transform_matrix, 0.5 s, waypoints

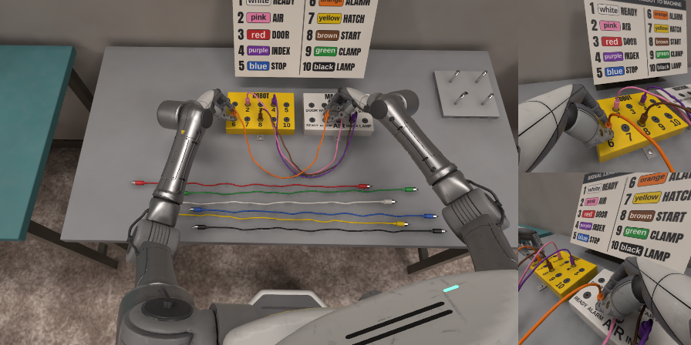R 727 -93 63, -18 56 -81, 95 33 1, 0, tips 17 39 135, 17 62 136, 7 48 68, -11 47 60. L 726 211 65, -1 -58 -81, -100 0 2, 1, tips 16 -38 135, 18 -61 136, 7 -48 68, -11 -47 60. Base. Camera 107 113 1040, 40 1 -92, 2 -100 0
right matrix: -0.272 0.945 -0.181 0.727 0.762 0.326 0.560 -0.093 0.588 0.015 -0.809 0.063; gripper: 0.000; thumb: 0.017 0.039 0.135; index: 0.017 0.062 0.136; middle: 0.007 0.048 0.068; ring: -0.011 0.047 0.060
left matrix: 0.007 -1.000 -0.014 0.726 -0.812 0.003 -0.584 0.211 0.584 0.016 -0.812 0.065; gripper: 0.001; thumb: 0.016 -0.038 0.135; index: 0.018 -0.061 0.136; middle: 0.007 -0.048 0.068; ring: -0.011 -0.047 0.060
base: 0.000 0.000 0.000

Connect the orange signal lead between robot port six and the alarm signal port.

right matrix: -0.270 0.945 -0.186 0.727 0.763 0.327 0.558 -0.093 0.588 0.009 -0.809 0.060; thumb: 0.020 0.069 0.122; index: 0.023 0.033 0.122; ring: -0.011 0.046 0.060
left matrix: 0.010 -1.000 -0.018 0.726 -0.814 0.003 -0.581 0.210 0.580 0.020 -0.814 0.063; gripper: 0.000; thumb: 0.021 -0.068 0.122; index: 0.022 -0.033 0.122
